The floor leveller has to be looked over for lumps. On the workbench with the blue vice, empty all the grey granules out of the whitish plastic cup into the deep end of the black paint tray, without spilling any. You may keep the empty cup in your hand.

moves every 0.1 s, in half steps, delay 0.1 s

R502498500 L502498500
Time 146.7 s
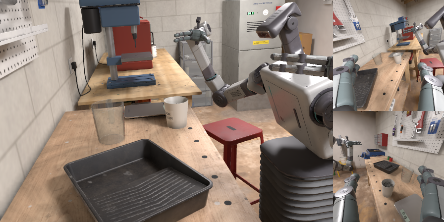C521 R525544583466507406407487533126t500425646i512574647m488574647e574629637 L568543415440507580578528556126t500575645i512426647m488426647e608632371

L491498507
L474500514
L451500527
L433502538
L424504549498498498500
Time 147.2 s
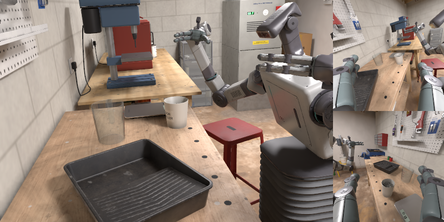C521 R525544583466507406407487533126t500425646i512574647m488574647e574629637 L560543419440507580578527556126t500575645i512426647m488426647e607632372

L420506558499498496500
L421506567499496496500
L426508571497496495500
L435510579497496493500
L444512586495494491500
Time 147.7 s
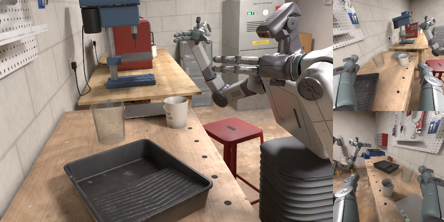C521 R525544583466507406407487533126t500425646i512574647m488574647e574629637 L538546436439512578578525557126t500575645i512426647m488426647e606625368

L456514588496494489500
L467516584496494489500
L477522581494492487500e473434490
L484528591492492485500e430458509
L487532597493492483500e403470527
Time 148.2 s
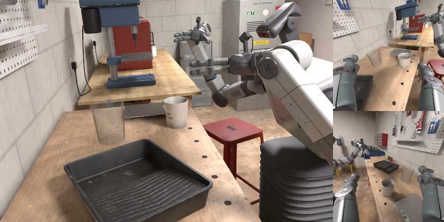C521 R525544583466507406407487533126t500425646i512574647m488574647e574629637 L527552459436524573577519560126t500575645i512426647m488426647e604606362

L490538602491490480500e393468538
L497540599491488480500
L501546595491488480500
L500550593489490478500
L497554587489490478500
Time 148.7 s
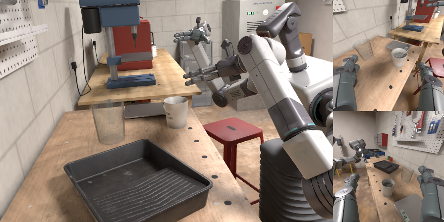C521 R525544583466507406407487533126t500425646i512574647m488574647e574629637 L524565486436541565574511566126t500575645i512426647m488426647e577597372

L493560584489490478500
L492566580489488478500
L487564573489488478500
L486560565491490480500
L486550550492492485500
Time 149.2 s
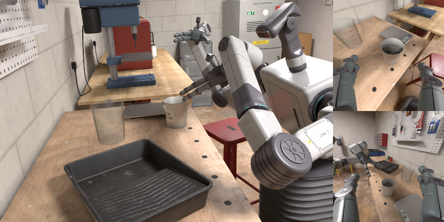C521 R525544583466507406407487533126t500425646i512574647m488574647e574629637 L521583508441561553568503573126t500575645i512426647m488426647e556591392

L489538535496496489500
L493524521497498491500
L496510510499498496500
hold
hold
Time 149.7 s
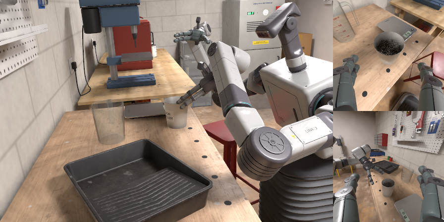C521 R525544583466507406407487533126t500425646i512574647m488574647e574629637 L518591515444567549566500575126t500575645i512426647m488426647e550591402

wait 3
L505494497
hold
L505496497
hold
hold
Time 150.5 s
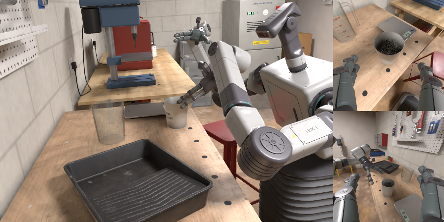C521 R525544583466507406407487533126t500425646i512574647m488574647e574629637 L519591515444567549566500575126t500575645i512426647m488426647e550591402

L493508505
L483520516
L472536526
L461548532t500497500i500503500m500503500
L458552536t500492500i500509500m500509500
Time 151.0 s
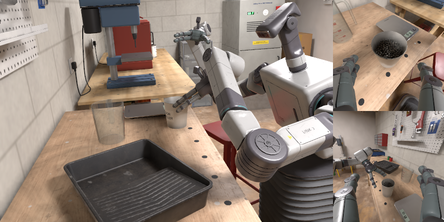C521 R525544583466507406407487533126t500425646i512574647m488574647e574629637 L514597519444567549566500575126t500575645i512426647m488426647e549593404

L460550536t500488500i500512500m500512500
L467540529t500489500i500511500m500511500
L477528521t500499500i500500501m500500501
L484520514t500496501i500503501m500503501
L488514510t500501500i500502500m500502500
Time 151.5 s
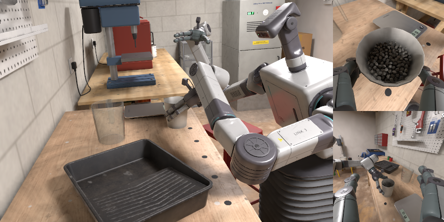C521 R525544583466507406407487533126t500425646i512574647m488574647e574629637 L504609528444567549566500575110t500564646i512437647m488437647e546599410

L493508507t500498499i500502499m500502499
L495504503t500498499i500502499m500502499
Lt500495500i500501500m500501500
Lt500499500i500501500m500501500
L502498498t500498500i500502500m500502500
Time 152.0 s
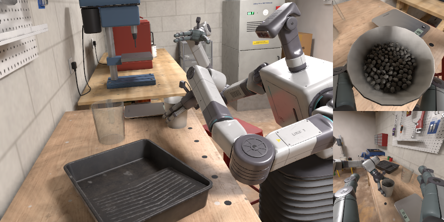C521 R525544583466507406407487533126t500425646i512574647m488574647e574629637 L502611529444567549566500575102t500560646i512440647m488440647e546601412

Lt500494501i500506501m500506501
Lt500497500i500503500m500503500
Lt500497500i500504500m500504500
Lt500499499
Li500503499m500503499
Lt500498500i500503500m500503500
Lt500497500i500504500m500504500
Lt500496500i500505500m500505500
hold
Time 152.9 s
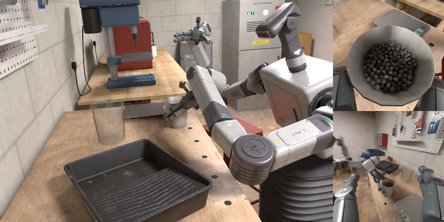C521 R525544583466507406407487533126t500425646i512574647m488574647e574629637 L502611529444567549566500575088t500554646i512449647m488449647e546601412

Lt500499500i500504500m500504500
L502496498t500502500i500499500m500505500
Li500499500
Lt500495500i500504500m500503500
Lt500487500i500509500m500506500
Lt500482500i500512500m500510500
hold
L502488498t500484499i500513499m500513499
L502478498
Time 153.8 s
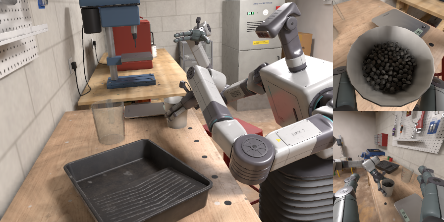C521 R525544583466507406407487533126t500425646i512574647m488574647e574629637 L502611529444567549566500575080t500550646i512453647m488453647e546601412

L502460498
L504446499t500484499i500513499m500513499
L505430497
L505426497
L503432496
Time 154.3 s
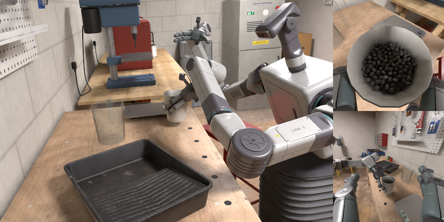C521 R525544583466507406407487533126t500425646i512574647m488574647e574629637 L502604529444567549566500575079t500549645i512453647m488454647e544596414

L502450498
L502468498
hold
hold
hold
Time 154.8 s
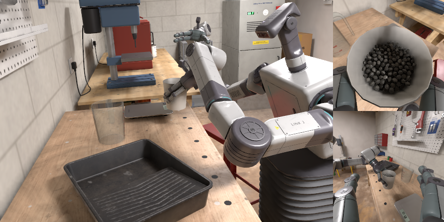C521 R525544583466507406407487533126t500425646i512574647m488574647e574629637 L502591529444567549566500575079t500549645i512453647m488454647e543590416

hold
hold
hold
hold
hold
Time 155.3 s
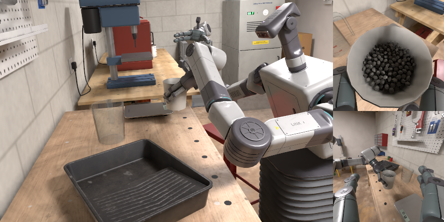C521 R525544583466507406407487533126t500425646i512574647m488574647e574629637 L502591529444567549566500575079t500549645i512453647m488454647e544590416

hold
hold
hold
hold
hold
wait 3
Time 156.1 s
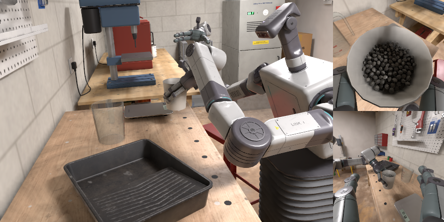C521 R525544583466507406407487533126t500425646i512574647m488574647e574629637 L502591529444567549566500575079t500549645i512453647m488454647e544590416

hold
hold
hold
hold
hold
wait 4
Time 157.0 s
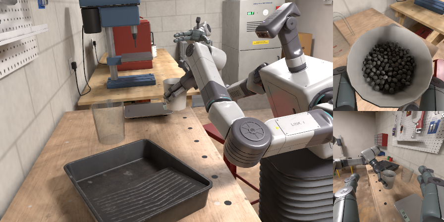C521 R525544583466507406407487533126t500425646i512574647m488574647e574629637 L502591529444567549566500575079t500549645i512453647m488454647e544590416

hold
hold
hold
hold
hold
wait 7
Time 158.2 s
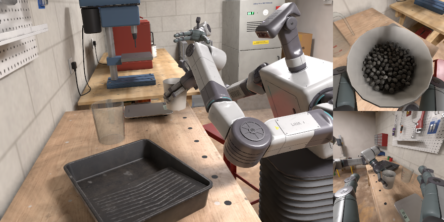C521 R525544583466507406407487533126t500425646i512574647m488574647e574629637 L502591529444567549566500575079t500549645i512453647m488454647e544590416

hold
hold
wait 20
L497490479496500499500
L488488458492498499500
L480486434486496498500
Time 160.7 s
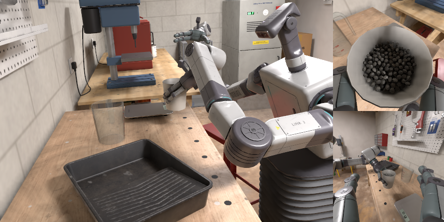C521 R525544583466507406407487533126t500425646i512574647m488574647e574629637 L501591527444568547566501575079t500549645i512453647m488454647e544590415

L474486419482496499500
L470484408480498499500
L468486404478496497500
L465486399476494496500
R504496499 L467486400476496496500
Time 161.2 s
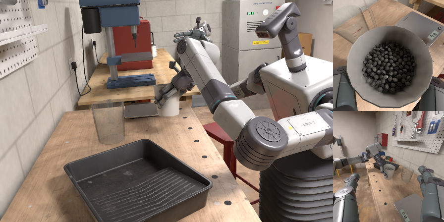C521 R525544583466507406407487533126t500425646i512574647m488574647e574629637 L492589503444577532563514576079t500549645i512453647m488454647e548586405

L467486402476496496500
L467486402476494496500
L467488400474494496500
L465488399474496496500
L466490404474496496500
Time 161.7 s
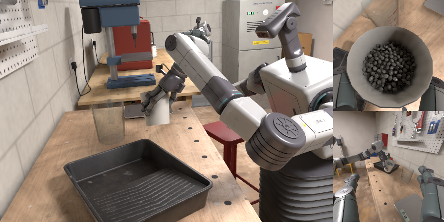C521 R525544583466507406407487533126t500425646i512574647m488574647e574629637 L482587476447584512561528574079t500549645i512454647m488454647e554580396

L466490404474494498500
L467490400474494498500
L467492400472494498500
L467494402472494496500
L466492404470494495500
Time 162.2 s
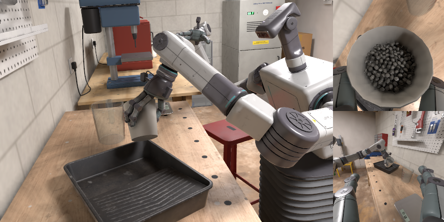C521 R525544583466507406407487533126t500425646i512574647m488574647e574629637 L472587449449585488559544568079t500549645i512454647m488454647e558576391

L465492401470494497500
L465494401468494497500
L467496402466494497500
L468498406466494495500
L468498408466494495500
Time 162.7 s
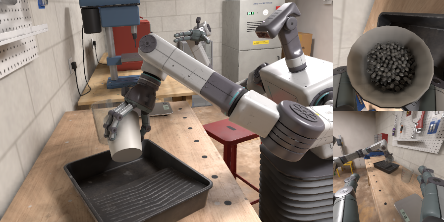C521 R525544583466507406407487533126t500425646i512574647m488574647e574629637 L463587425454581464558558557079t500549645i512454647m488454647e560571390

L469498412464494496500
L474496423464494496500
L480498436468494497500
L486498457474494498500
L494496477480496499500
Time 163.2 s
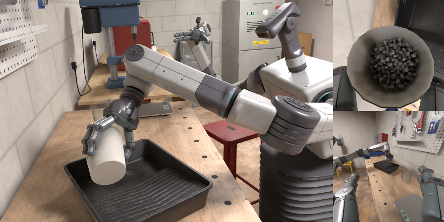C521 R525544583466507406407487533126t500425646i512574647m488574647e574629637 L454588400461566436558572539079t500550645i512454647m488454647e559568392

L500494490488498500500
L503494496
hold
hold
hold
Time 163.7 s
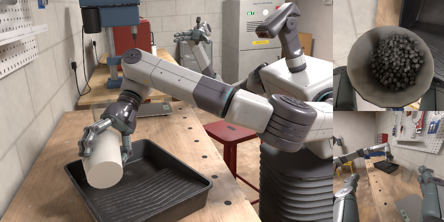C521 R525544583466507406407487533126t500425646i512574647m488574647e574629637 L453587398462561431558574534079t500550645i512454647m488454647e558568394

hold
L504494503
L506494503
hold
hold
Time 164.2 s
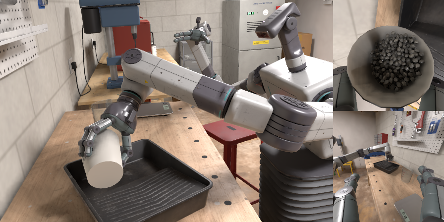C521 R525544583466507406407487533126t500425646i512574647m488574647e574629637 L453588399462561431558574534079t500550645i512454647m488454647e558568394

hold
hold
hold
hold
hold
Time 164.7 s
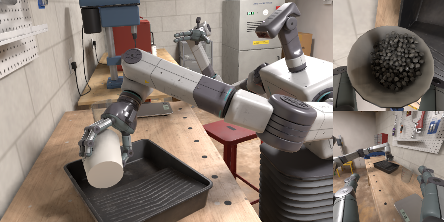C521 R525544583466507406407487533126t500425646i512574647m488574647e574629637 L453588399462562431558574534079t500550645i512454647m488454647e558568394

hold
hold
hold
hold
hold
hold
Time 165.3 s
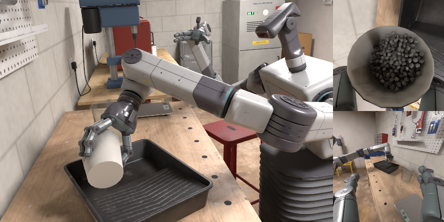C521 R525544583466507406407487533126t500425646i512574647m488574647e574629637 L453588399462562431558574534079t500550645i512454647m488454647e558568394

hold
hold
hold
Lt500483499i500513499m500513499
hold
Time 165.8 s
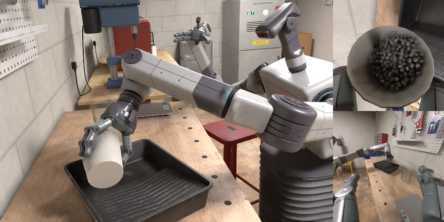C521 R525544583466507406407487533126t500425646i512574647m488574647e574629637 L453588399462562431558574534079t500550645i512454647m488454647e558568394

hold
hold
hold
hold
hold
hold
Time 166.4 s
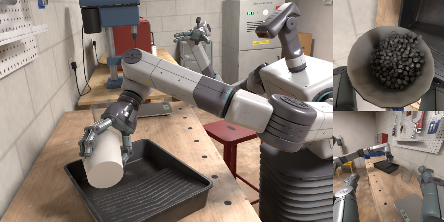C521 R525544583466507406407487533126t500425646i512574647m488574647e574629637 L453588399462562431558574534079t500550645i512454646m488455647e558568394

hold
hold
hold
hold
hold
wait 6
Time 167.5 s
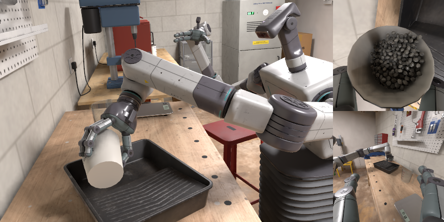C521 R525544583466507406407487533126t500425646i512574647m488574647e574629637 L453588399462562431558574534079t500550645i512454646m488455647e558568394

hold
hold
hold
hold
hold
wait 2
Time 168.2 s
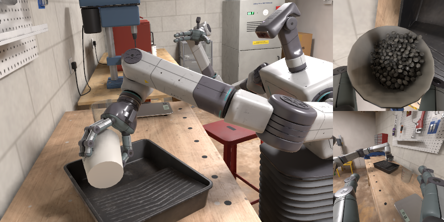C521 R525544583466507406407487533126t500425646i512574647m488574647e574629637 L453588399462562431558574534079t500550645i512454646m488455647e558568394

hold
hold
hold
hold
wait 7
L501502506486500496500
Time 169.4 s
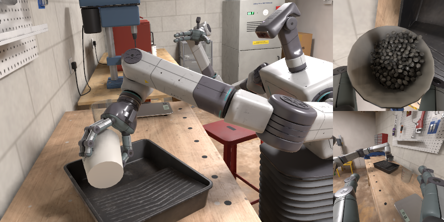C521 R525544583466507406407487533126t500425646i512574647m488574647e574629637 L453588399462562431558574534079t500550645i512454646m488455647e558568394

L500510514471500491500e483488532
L516508529469500491500e489472531
L537494536475500494500e499462522
L556488543482500497500e508454513
L568490547490500498500e512452512
